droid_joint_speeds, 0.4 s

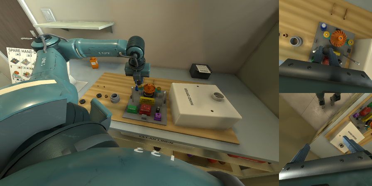R joints 153 27 -120 86 -37 100 -131, 392 -142 434, 0 0 -100, 0 100 0, 110. L joints 116 75 -108 128 -101 90 87, 401 339 179, 29 20 -94, 57 -82 0, 21. Torso joints 497. Base. Head 42 43. Camera 91 55 483, 54 49 -68, 67 -74 0

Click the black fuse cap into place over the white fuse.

[0.00, 0.00, 0.00, 0.00, 0.00, 0.00, 0.00, 0.00, -0.15, -0.75, 0.18, -0.01, 0.16, 0.01, 0.66, 0.89, 0.000, 0.000, 0.000, 0.000, 0.00, 0.00]
